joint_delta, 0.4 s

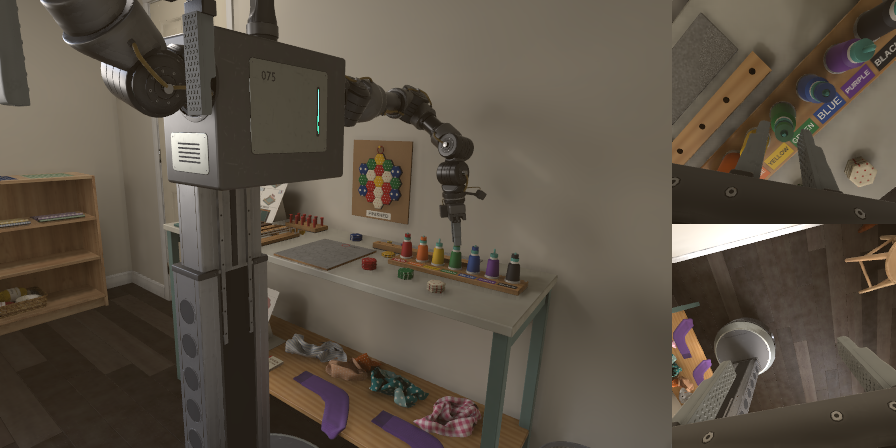R joints -18 134 22 108 -72 38 131, 427 -467 1249, 0 0 -100, 0 -100 0, 110. L joints 54 99 -89 118 -51 -16 135, 264 593 908, 12 7 -99, 51 -86 0, 31. Torso joints 820. Base. Camera 721 -604 1226, -60 77 -22, 79 62 2

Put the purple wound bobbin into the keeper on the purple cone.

R501502501499499503500500 L507578491509498545544500 T498 B500500500
